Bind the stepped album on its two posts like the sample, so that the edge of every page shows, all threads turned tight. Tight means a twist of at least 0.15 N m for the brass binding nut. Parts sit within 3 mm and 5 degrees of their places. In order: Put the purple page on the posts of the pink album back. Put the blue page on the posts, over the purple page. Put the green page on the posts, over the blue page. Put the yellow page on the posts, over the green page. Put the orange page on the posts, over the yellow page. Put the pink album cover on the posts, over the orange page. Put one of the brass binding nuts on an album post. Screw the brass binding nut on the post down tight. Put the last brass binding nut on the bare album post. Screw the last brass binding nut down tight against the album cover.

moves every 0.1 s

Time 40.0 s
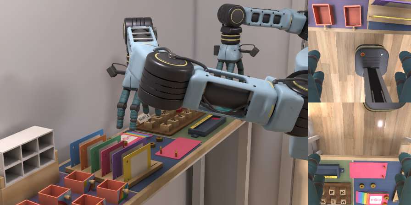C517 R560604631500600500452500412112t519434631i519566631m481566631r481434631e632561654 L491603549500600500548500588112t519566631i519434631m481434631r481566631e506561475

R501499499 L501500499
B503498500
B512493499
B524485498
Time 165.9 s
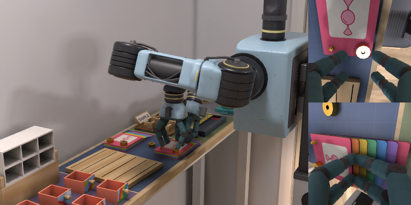C517 R525657648473584454542554573000t519490631i519501627m481498626r481485630e609591699 L514648620497600492592499461035t518525631i519475631m481473631r481526631e484569558

L492497515500456500500
L491497517500454500500m500501500r500499500
L490497518500454500500
L490497518500454501500
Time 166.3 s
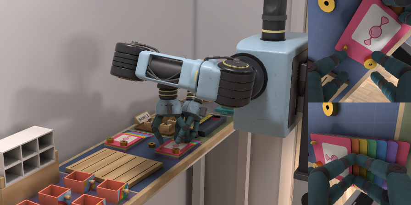C517 R525657648473584454542554573000t519490631i519501627m481498626r481485630e609591699 L511647626502600491599499514034t518525631i519475631m481474631r481526631e485570561

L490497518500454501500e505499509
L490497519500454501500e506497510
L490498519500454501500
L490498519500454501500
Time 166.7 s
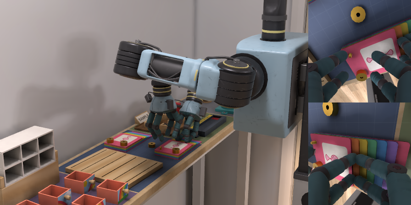C517 R525657648473584454542554573000t519490631i519501627m481498626r481485630e609591699 L508646631506600493581500558034t518525631i519475631m481475631r481525631e487570565

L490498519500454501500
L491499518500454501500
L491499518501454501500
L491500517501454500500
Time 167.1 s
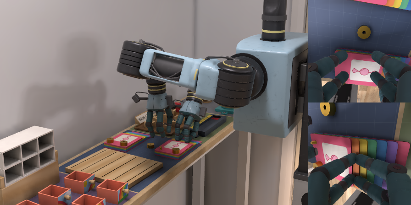C517 R525657648473584454542554573000t519490631i519501627m481498626r481485630e609591699 L505645639508600496532501595034t518525631i519475631m481475631r481525631e489570568

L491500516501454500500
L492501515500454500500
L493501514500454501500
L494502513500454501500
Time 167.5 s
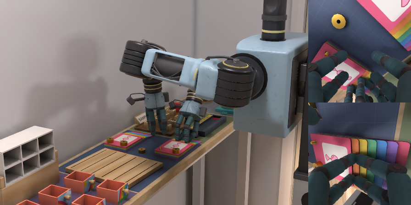C517 R525657648473584454542554573000t519490631i519501627m481498626r481485630e609591699 L502646645509600501477501597034t518525631i519475631m481475631r481525631e491571571

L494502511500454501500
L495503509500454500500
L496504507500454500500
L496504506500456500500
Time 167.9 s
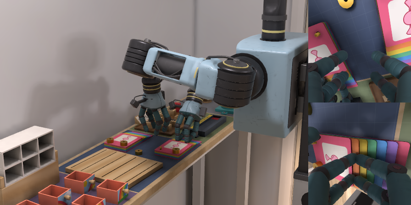C517 R525657648473584454542554573000t519490631i519501627m481498626r481485630e609591699 L500647649507600505429501571034t518525631i519475631m481475631r481525631e493570572

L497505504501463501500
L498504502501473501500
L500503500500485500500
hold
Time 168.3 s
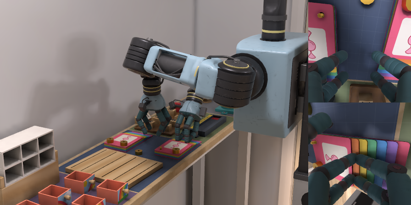C517 R525657648473584454542554573000t519490631i519501627m481498626r481485630e609591699 L499648650504600507409500541034t518525631i519475631m481475631r481525631e493570573

hold
hold
L495493492501503500500e496491494
L489488483501505500500e490487484
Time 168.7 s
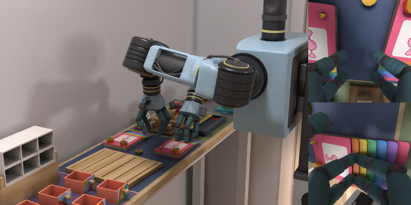C517 R525657648473584454542554573000t519490631i519501626m481498626r481485630e609591699 L499648650504600507408501540034t518525631i519475631m481475631r481525631e493569573

L480489468501507500500
L473496457500507500500
L474504459500507500500
L481508468500506500500
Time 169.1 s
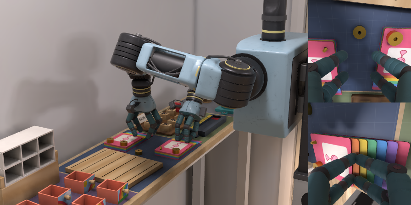C517 R525657648473584454542554573000t519490631i519501627m481498626r481485630e609591699 L491646636504600508412500548034t518525631i519475631m481475631r481525631e486565561

L490507482
L496504491
hold
hold
hold
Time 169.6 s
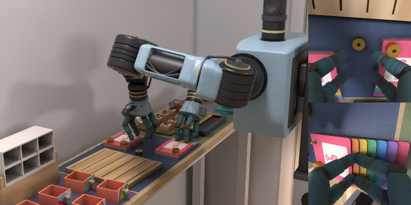C517 R525657648473584454542554573000t519490631i519501627m481498626r481485630e609591699 L489647633504600508414500550034t518525631i519475631m481475631r481525631e484565557

hold
hold
hold
L499500500
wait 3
L501508498
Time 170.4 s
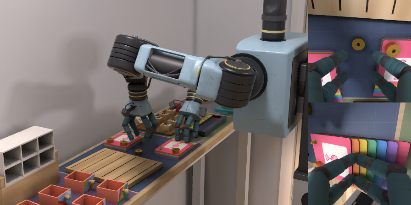C517 R525657648473584454542554573000t519490631i519501627m481498626r481485630e609591699 L489647634504600508414500550034t518525631i519475631m481475631r481525631e484565558

L502516498
L502522498
L501522499
L500519499
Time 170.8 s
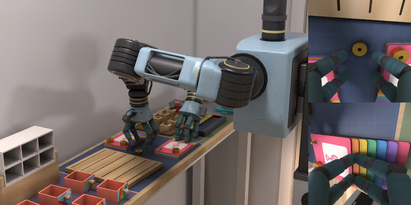C517 R525657648473584454542554573000t519490631i519501626m481498626r481485630e609591699 L489654633504600508414500550034t518525631i519475631m481475631r481525631e484569559

L500514499
L500510499t500496499i500506499m500505499r500495499
Lt500498500i500502500m500502500r500498500
Lt500496499i500506499m500506499r500494499
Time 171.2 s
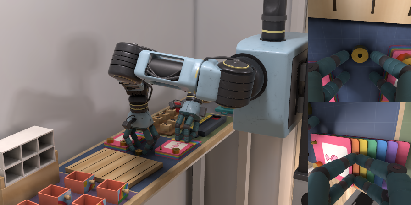C517 R525657648473584454542554573000t519490631i519501626m481498626r481485630e609591699 L489658633504600508413500550029t518523631i519477631m481477630r481523630e484571559

Lt500501500i500499500m500499500r500501500
L500500499t500496501i500504501m500503501r500497501
Lt500497501i500503501m500503501r500497501
Lt500496500
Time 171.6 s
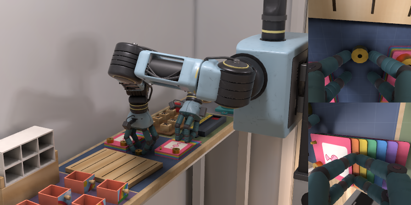C517 R525657648473584454542554573000t519490631i519501626m481498626r481485630e609591699 L489658633504600508413500550023t518520631i519481631m481480631r481520631e484571559

Lt500496500i500504500m500505500r500495500
Lt500495498i500506498m500505498r500495498
Lt500492497i500513495m500511496r500489496
Lt500489495i500519492m500515493r500485493
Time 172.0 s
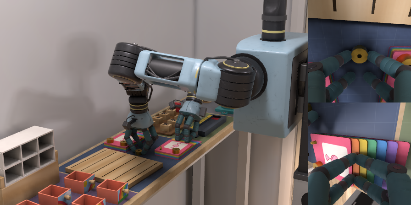C517 R525657648473584453542554573000t519490631i519501626m481498626r481485630e609591699 L489658633504600508413500550020t518517631i519482631m481488629r481512629e484571559

Lr500488495
Lt500488496i500519493m500508497r500492497
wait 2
L500492500500496500500
L501484500500489500500
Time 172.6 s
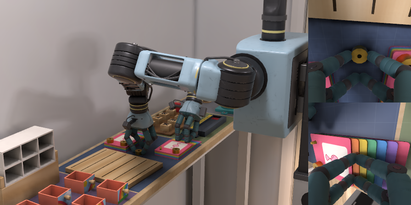C517 R525657648473584453542554573000t519490631i519501626m481498626r481485630e609591699 L489658633504600508413500549019t518517630i519482631m481494627r481506627e484570559

L503478500500477500500
L505478500499466500500
L508480500499458500500
L512483501500456500500
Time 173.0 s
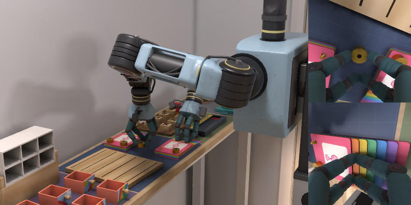C517 R525657648473584453542554573000t519490631i519501626m481498626r481485630e609591699 L491650633501600508401500517019t518517630i519482631m481494627r481506627e485564559

L516487501500455500500e509479508
L517491502500455500500
L517495502500455500500
L516498502500456500500
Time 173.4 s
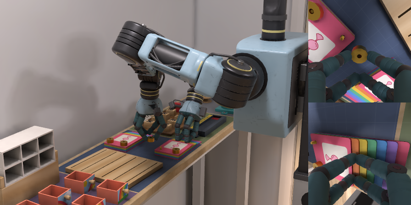C517 R525657648473584453542554573000t519490631i519501626m481498626r481485630e609591699 L496647634496600508407500464019t518517630i519482631m481494627r481506627e488558562

L512501500500463500500
L507502500500472500500
L503502500500484500500
hold
